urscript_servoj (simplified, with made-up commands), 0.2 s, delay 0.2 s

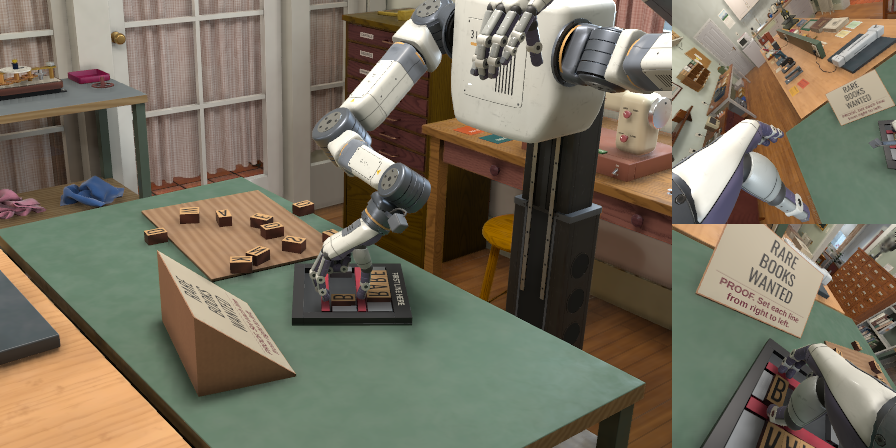R joints 53 0 -80 80 17 -104 106, 535 48 40, 0 0 -100, 81 -59 0, 48, tips 15 15 125, 24 79 126, 6 79 125, -10 40 66, -21 39 59. L joints 115 70 -72 108 88 -98 37, 478 346 500, 0 0 -100, -100 0 0, 96, tips 15 12 123, 21 -106 124, 4 -106 125, -13 -107 122, -28 -104 102. Torso joints 798. Base. Camera 1408 1172 744, -56 -74 -37, -80 60 1
right: servoj([0.9280, 0.0083, -1.3913, 1.3929, 0.2906, -1.8150, 1.8516])
right: rq_move(127)
right: set_thumb([0.015, 0.015, 0.125])
right: set_index([0.024, 0.079, 0.126])
right: set_middle([0.006, 0.079, 0.125])
right: set_ring([-0.010, 0.040, 0.066])
right: set_little([-0.021, 0.039, 0.059])
left: servoj([2.0072, 1.2222, -1.2501, 1.8884, 1.5413, -1.7104, 0.6538])
left: rq_move(0)
left: set_thumb([0.015, 0.012, 0.123])
left: set_index([0.021, -0.106, 0.124])
left: set_middle([0.004, -0.106, 0.125])
left: set_ring([-0.013, -0.107, 0.122])
left: set_little([-0.028, -0.104, 0.102])
set_torso([0.798])
set_base([0.000, 0.000, 0.0000])

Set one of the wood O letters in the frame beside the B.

right: servoj([0.9399, 0.1180, -1.3966, 1.5734, 0.3219, -1.8632, 1.8457])
right: rq_move(119)
right: set_thumb([0.015, 0.013, 0.125])
right: set_index([0.024, 0.080, 0.126])
right: set_middle([0.007, 0.081, 0.125])
right: set_ring([-0.010, 0.041, 0.065])
left: servoj([2.0082, 1.2205, -1.2498, 1.8900, 1.5413, -1.7118, 0.6567])
